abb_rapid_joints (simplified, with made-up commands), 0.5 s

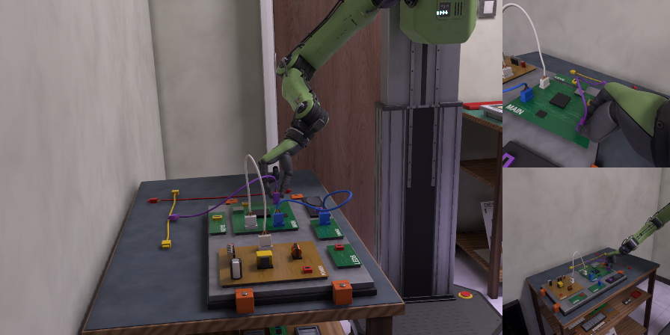R joints -20 48 98 -64 114, 381 -520 839, 36 -2 -93, 8 -100 5, 2, tips 16 35 124, 16 59 125, 7 45 62, -10 43 56. Torso joints 783. Base. Camera 1671 -612 1271, -96 3 -27, 4 100 -5
MoveAbsJ [-19.6,47.5,97.7,-64.2,114.3], v10, fine, tool0;
g_MoveTo 2.0;
Set_thumb [16.1,35.1,123.9];
Set_index [16.3,59.3,125.3];
Set_middle [6.8,45.0,62.4];
Set_ring [-9.8,42.7,56.0];
Set_torso [783.0];
Set_base [0.0,0.0,0.0];

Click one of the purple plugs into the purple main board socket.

MoveAbsJ [-18.0,45.9,95.3,-63.6,112.6], v20, fine, tool0;
g_MoveTo 0.0;
Set_thumb [18.6,66.5,109.7];
Set_index [21.7,28.1,109.6];
Set_middle [6.8,45.0,62.2];
Set_ring [-9.8,42.7,55.9];
Set_base [0.1,0.0,0.0];
